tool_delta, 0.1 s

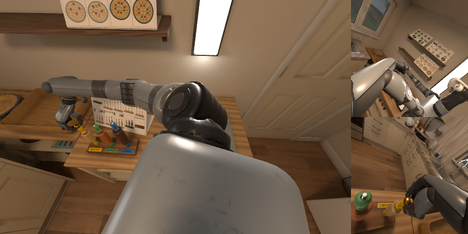R -522 568 357, 1 100 1, -58 1 -81, 20, tips 17 28 123, 25 65 125, 6 64 124, -13 40 66. L -206 0 -314, 55 24 80, 82 1 -57, 96, tips 17 13 122, 29 -106 123, 6 -107 125, -18 -107 121. Base. Head -71 54. Camera 835, 0 81 59, 100 0 0

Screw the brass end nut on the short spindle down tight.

R502499500500500538484t504532487i499483494m500485493r500500497 L500500500t500500500 B500500500 E501500
